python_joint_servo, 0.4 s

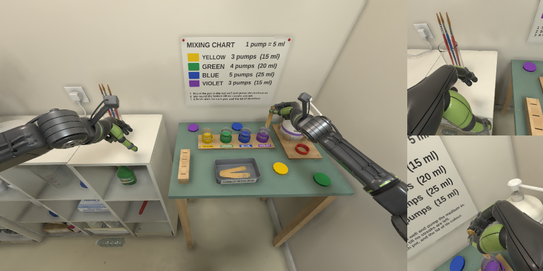R joints 47 49 -46 87 21 -33 112, 690 -295 181, 66 59 -46, 70 -71 10, 0, tips 14 40 124, 23 53 124, 6 51 125, -10 43 56, -22 42 51. L joints 79 69 -78 124 50 -68 101, 499 245 194, 23 -40 -89, -86 -51 0, 80, tips 15 1 124, 24 -94 125, 6 -94 125, -10 -40 66, -21 -39 60. Torso joints 454. Base. Head 0 43. Camera 106 0 578, 73 0 -68, 0 -100 0
right.servo_j([0.823, 0.856, -0.796, 1.511, 0.366, -0.582, 1.949])
right.gripper.move(0.000)
right.move_thumb(0.014, 0.040, 0.124)
right.move_index(0.023, 0.053, 0.124)
right.move_middle(0.006, 0.051, 0.125)
right.move_ring(-0.010, 0.043, 0.056)
right.move_little(-0.022, 0.042, 0.051)
left.servo_j([1.381, 1.208, -1.355, 2.171, 0.878, -1.191, 1.760])
left.gripper.move(0.080)
left.move_thumb(0.015, 0.001, 0.124)
left.move_index(0.024, -0.094, 0.125)
left.move_middle(0.006, -0.094, 0.125)
left.move_ring(-0.010, -0.040, 0.066)
left.move_little(-0.021, -0.039, 0.060)
torso.move(0.454)
base.move(0.000, 0.000, 0.000)
head.move(0.001, 0.750)

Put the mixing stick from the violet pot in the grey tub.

right.servo_j([0.894, 0.890, -0.857, 1.597, 0.429, -0.698, 1.853])
right.move_thumb(0.014, 0.052, 0.119)
right.move_index(0.022, 0.048, 0.122)
right.move_middle(0.005, 0.044, 0.122)
right.move_ring(-0.011, 0.043, 0.056)
right.move_little(-0.021, 0.042, 0.051)
left.move_little(-0.021, -0.039, 0.059)
